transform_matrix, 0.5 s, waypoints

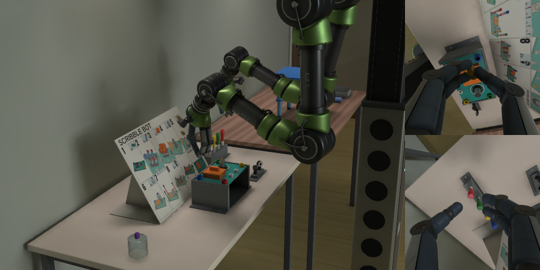R 537 -300 954, 0 0 -100, -87 49 0, 30, tips 0 -24 146, 12 23 146, -12 23 147. L 432 150 954, 0 0 -100, 92 -39 0, 2, tips 0 11 145, 12 -9 147, -12 -8 147. Base. Camera -316 1647 1579, 42 -85 -32, -90 -43 -2
right matrix: -0.495 -0.869 0.003 0.537 -0.869 0.495 0.002 -0.300 -0.003 -0.002 -1.000 0.954; gripper: 0.030; thumb: 0.000 -0.024 0.146; index: 0.012 0.023 0.146; middle: -0.012 0.023 0.147
left matrix: 0.394 0.919 0.001 0.432 0.919 -0.394 -0.003 0.150 -0.002 0.002 -1.000 0.954; gripper: 0.002; thumb: 0.000 0.011 0.145; index: 0.012 -0.009 0.147; middle: -0.012 -0.008 0.147
base: 0.000 0.000 0.000

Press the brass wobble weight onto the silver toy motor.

right matrix: -0.494 -0.869 0.002 0.538 -0.869 0.494 0.001 -0.300 -0.002 -0.002 -1.000 0.953; middle: -0.012 0.023 0.146
left matrix: 0.394 0.919 0.000 0.434 0.919 -0.394 -0.004 0.150 -0.004 0.002 -1.000 0.954; gripper: 0.000; thumb: 0.000 0.006 0.144; index: 0.012 -0.006 0.146; middle: -0.012 -0.004 0.145
base: -0.057 -0.062 0.000
